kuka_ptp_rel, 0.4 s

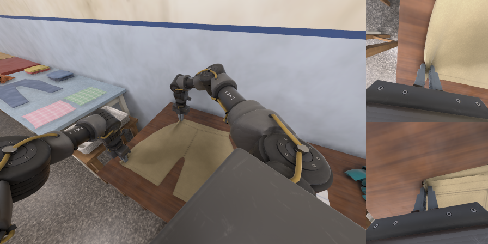R joints 93 40 -125 56 -62 20 0, 605 -497 136, 1 1 -100, -94 -35 -1, 6. L joints 91 -19 -123 48 -65 22 92, 573 -59 136, 0 0 -100, -94 -35 0, 10. Torso joints 683. Base. Head -43 43. Camera 109 -55 724, 54 -50 -68, -68 -73 0

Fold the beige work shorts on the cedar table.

R: PTP_REL {A1 2.67, A2 1.76, A3 0.66, A4 4.93, A5 -1.85, A6 -3.10, A7 1.73}
R: GRIP(4.2)
L: PTP_REL {A1 3.57, A2 5.36, A3 6.53, A4 11.10, A5 -0.43, A6 -5.27, A7 4.20}
L: GRIP(5.2)
